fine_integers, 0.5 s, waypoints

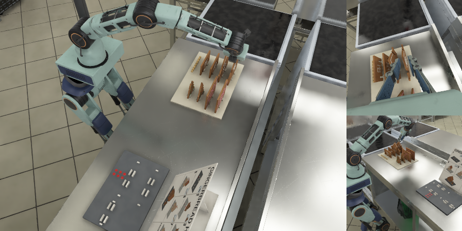R 669 284 170, -1 60 -80, 100 1 0, 28. Base. Camera 804 -742 1092, -24 52 -82, 91 42 0
66889,28356,16990,-18384,-18575,-6100,2773,0,0,0

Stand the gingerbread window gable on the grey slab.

66398,31205,12226,-18381,-18394,-6268,2775,-18,-20,-2
